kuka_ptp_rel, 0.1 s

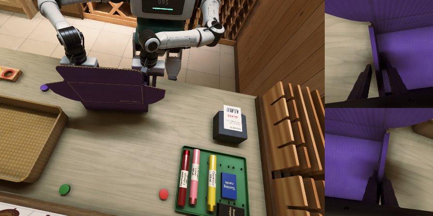R joints 103 57 -96 93 -88 87 37, 524 -331 882, 15 0 -99, -2 -100 0, 9. L joints 92 -3 -79 64 -100 97 65, 530 -61 889, 15 -1 -99, -2 -100 0, 36. Torso joints 248. Base. Camera 976 -53 1555, -47 8 -88, 1 100 8

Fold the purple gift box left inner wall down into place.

R: GRIP(0.0)
L: PTP_REL {A1 1.77, A2 -0.50, A3 0.92, A4 -1.35, A5 0.92, A6 1.38, A7 -0.71}
